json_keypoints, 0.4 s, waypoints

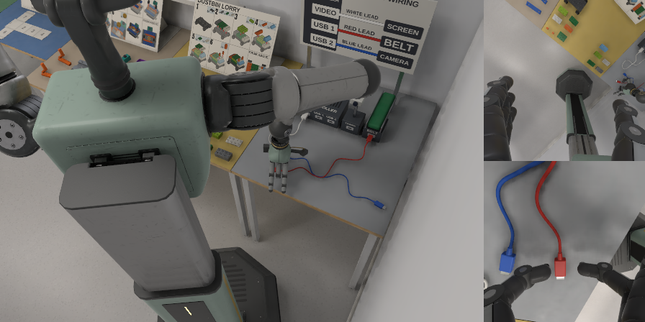R 322 -319 729, -3 4 -100, -98 19 3, 31, tips 0 -25 129, 23 102 129, 0 23 131, -23 101 131. L 532 184 1387, 0 0 -100, 0 -100 0, 126, tips 0 76 145, 23 -74 147, 0 -74 147, -23 -74 147. Base. Camera -489 -248 1938, 58 4 -81, -6 -99 -10
{"right": {"points": [325.4, -323.1, 849.3, 347.2, -323.4, 728.6, 297.2, -313.8, 730.3], "thumb": [0.0, -25.3, 129.1], "index": [23.0, 102.5, 129.3], "middle": [0.0, 23.4, 130.5], "ring": [-23.0, 100.9, 130.8]}, "left": {"points": [532.0, 183.6, 1506.7, 531.7, 110.7, 1386.6, 531.7, 256.8, 1386.8], "thumb": [0.0, 75.7, 144.9], "index": [23.0, -74.1, 146.5], "middle": [0.0, -74.1, 146.5], "ring": [-23.0, -74.1, 146.5]}, "base": [0.0, 0.0, 0.000]}

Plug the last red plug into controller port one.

{"right": {"points": [330.0, -322.2, 823.5, 352.0, -322.5, 702.8, 301.8, -312.7, 704.5], "thumb": [0.0, -25.8, 128.7], "index": [23.0, 102.7, 129.2], "middle": [0.0, 22.9, 130.2], "ring": [-23.0, 103.2, 128.5]}, "left": {"points": [532.1, 183.7, 1506.7, 532.0, 110.7, 1386.7, 532.0, 256.8, 1386.8]}, "base": [0.1, -0.1, 0.000]}
